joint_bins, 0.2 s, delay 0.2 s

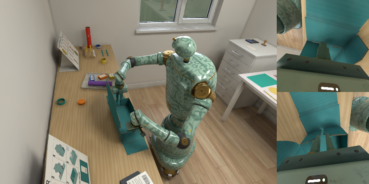R joints 87 28 -74 93 118 -122 14, 536 -124 81, 2 0 -100, -100 0 -2, 19. L joints 57 33 -40 99 114 -126 1, 516 167 40, -3 -32 -95, 100 0 -3, 0. Torso joints 241. Base. Camera 792 873 972, -30 -72 -62, -94 33 6

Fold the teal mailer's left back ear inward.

128 128 128 128 128 128 128 46 139 117 146 74 134 133 82 0 128 128 128 128
